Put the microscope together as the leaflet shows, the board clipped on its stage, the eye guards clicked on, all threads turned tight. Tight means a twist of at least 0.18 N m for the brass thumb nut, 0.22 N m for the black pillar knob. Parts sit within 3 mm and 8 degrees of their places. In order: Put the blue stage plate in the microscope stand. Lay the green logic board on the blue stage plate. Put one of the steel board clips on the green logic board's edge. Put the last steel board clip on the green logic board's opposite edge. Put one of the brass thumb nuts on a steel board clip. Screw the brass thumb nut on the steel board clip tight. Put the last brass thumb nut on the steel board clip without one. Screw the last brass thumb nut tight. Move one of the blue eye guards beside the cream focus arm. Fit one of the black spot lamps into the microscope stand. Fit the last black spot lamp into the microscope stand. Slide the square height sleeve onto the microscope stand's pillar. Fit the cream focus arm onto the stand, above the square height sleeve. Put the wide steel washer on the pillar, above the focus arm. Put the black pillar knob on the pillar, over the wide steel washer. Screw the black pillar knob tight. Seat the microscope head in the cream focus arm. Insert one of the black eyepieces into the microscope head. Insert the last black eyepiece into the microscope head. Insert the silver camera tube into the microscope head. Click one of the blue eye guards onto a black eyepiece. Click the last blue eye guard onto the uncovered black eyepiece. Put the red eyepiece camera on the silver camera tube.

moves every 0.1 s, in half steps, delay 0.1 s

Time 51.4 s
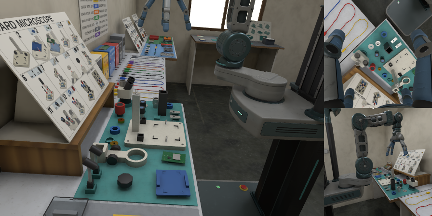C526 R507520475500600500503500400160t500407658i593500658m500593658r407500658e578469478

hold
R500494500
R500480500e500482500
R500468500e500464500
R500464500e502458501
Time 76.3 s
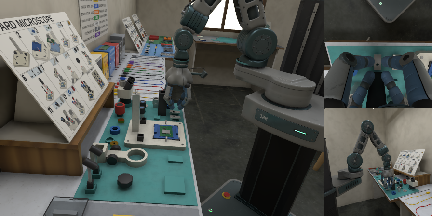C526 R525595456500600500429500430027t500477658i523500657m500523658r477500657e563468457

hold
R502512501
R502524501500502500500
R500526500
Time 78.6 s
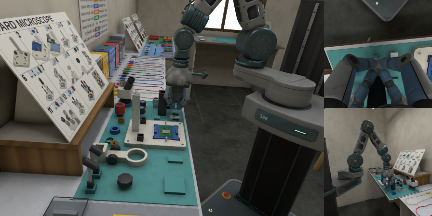C526 R523590453499600500411499455016t500483657i519500658m500518658r482500658e565467455

R481472445501586498500
R478486439501590498500
R477494436500590500500e480500467
R478500434499590502500
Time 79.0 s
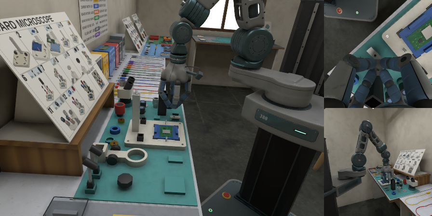C526 R519588441500600501401500510016t500483657i519500658m500518658r482500658e563465447

R479504437499588502500
R480508440498578499500
R482512448498564499500
R489516468499542502500
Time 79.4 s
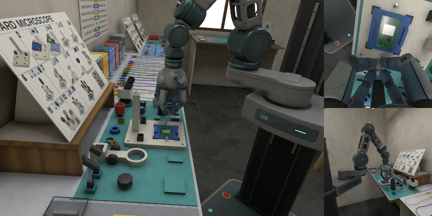C526 R515590428500600500425500566016t500483657i519500658m500518658r482500658e557466439

R494520483499522502500
R500514493
R499506497500502500500
hold
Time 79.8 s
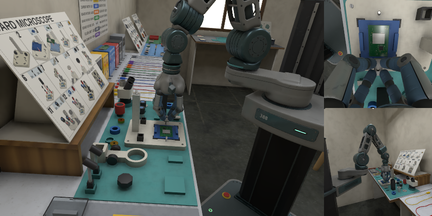C526 R514592426500600500429500570016t500483657i519500658m500518658r482500658e553467437

hold
R501502503502498501500
R501506503504498500500
R500508500
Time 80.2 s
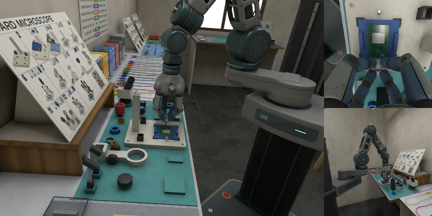C526 R514593427500600502428499570016t500483657i519500658m500518658r482500658e553467436

R498508499
R500506500
R502506501
hold
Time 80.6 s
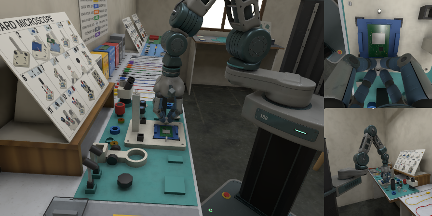C526 R514594426500600502428498570016t500483657i519500658m500518658r482500658e551468435

R500502500
hold
hold
R500510500
R500518500
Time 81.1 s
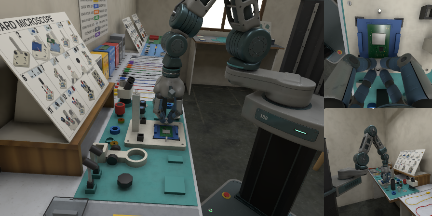C526 R514595426500600502428498570016t500483657i519500658m500518658r482500658e551468435

R500514500
hold
R502504501
hold
Rr508500496
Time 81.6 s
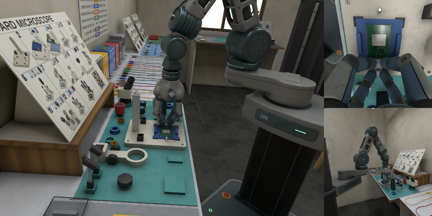C526 R514597426499600502428498570016t500483657i519500657m500518657r482500657e549469435

Rt500503498i495500497m500494496r505500497
Rt500498499i500500499m500500498r500500499
Rt500495500i503500500m500504499r496500500
R500502500t500494500i504500500m500505500r495500500
Rt500495501i504500501m500505501r494500501
Rt500498501i504500501
Rm500501500r499500500
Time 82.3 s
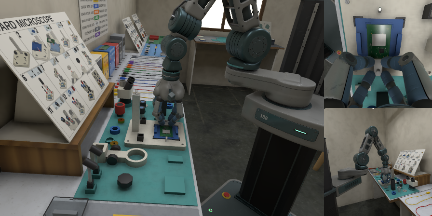C526 R514597426500600502428498570027t500477658i523500657m500523657r477500658e549469435

R502496501t500501500i501500500
R503482502500502500500i499500500m500499500r501500500
R507466509500508500500
R523464528499534502500e553482536
